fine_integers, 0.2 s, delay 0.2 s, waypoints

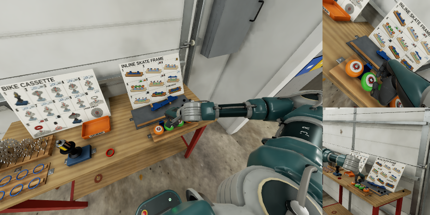R 425 -218 56, 0 0 -100, 99 17 0, 5, tips 17 33 106, 18 62 108, 6 43 75, -10 41 66, -22 39 60. Base. Head -23 48. Camera 125 -35 575, 62 -26 -74, -39 -92 0
42521,-21817,5625,-20209,-24023,-61,508,1733,3250,10636,1804,6205,10832,638,4311,7465,-965,4059,6598,-2155,3928,5982,0,0,0,-3957,8349

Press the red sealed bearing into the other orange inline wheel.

42605,-26973,5637,-20288,-23974,38,447,1739,3236,10647,1743,6133,10761,634,4312,7476,-966,4061,6605,-2138,3929,5991,-35,29,-5,-3935,8347
